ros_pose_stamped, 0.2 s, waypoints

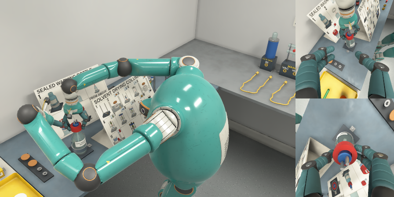R 486 123 168, -1 0 -100, 92 38 -1, 45, tips 0 -32 145, 12 31 146, -12 30 147. L 469 302 335, 20 -69 -69, -98 -10 -19, 51, tips 0 35 146, 12 -33 147, -12 -33 147. Base. Camera -268 1132 1145, 29 -78 -56, -94 -35 0
right_pose: {position: {x: 0.4862, y: 0.1235, z: 0.1681}, orientation: {x: -0.557, y: -0.831, z: 0.003, w: 0.002}}
right_gripper: {position: 0.0455}
right_thumb: {thumb_x: 0.0000, thumb_y: -0.0322, thumb_z: 0.1453}
right_index: {index_x: 0.0115, index_y: 0.0306, index_z: 0.1464}
right_middle: {middle_x: -0.0115, middle_y: 0.0301, middle_z: 0.1465}
left_pose: {position: {x: 0.4690, y: 0.3023, z: 0.3350}, orientation: {x: 0.659, y: -0.642, z: 0.341, w: 0.191}}
left_gripper: {position: 0.0513}
left_thumb: {thumb_x: 0.0000, thumb_y: 0.0350, thumb_z: 0.1456}
left_index: {index_x: 0.0115, index_y: -0.0335, index_z: 0.1469}
left_middle: {middle_x: -0.0115, middle_y: -0.0335, middle_z: 0.1469}
base: {forward: 0.0000, left: 0.0000, turn_left: 0.000}

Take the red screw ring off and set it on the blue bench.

right_pose: {position: {x: 0.4866, y: 0.1233, z: 0.1939}, orientation: {x: -0.558, y: -0.830, z: 0.002, w: 0.002}}
right_gripper: {position: 0.0305}
right_thumb: {thumb_x: 0.0000, thumb_y: -0.0143, thumb_z: 0.1404}
right_index: {index_x: 0.0115, index_y: 0.0175, index_z: 0.1435}
right_middle: {middle_x: -0.0115, middle_y: 0.0171, middle_z: 0.1435}
left_pose: {position: {x: 0.4689, y: 0.3023, z: 0.3353}, orientation: {x: 0.660, y: -0.641, z: 0.343, w: 0.191}}
left_gripper: {position: 0.0526}
left_thumb: {thumb_x: 0.0000, thumb_y: 0.0352, thumb_z: 0.1455}
left_index: {index_x: 0.0115, index_y: -0.0338, index_z: 0.1469}
left_middle: {middle_x: -0.0115, middle_y: -0.0338, middle_z: 0.1469}
base: {forward: -0.0006, left: 0.0002, turn_left: 0.000}
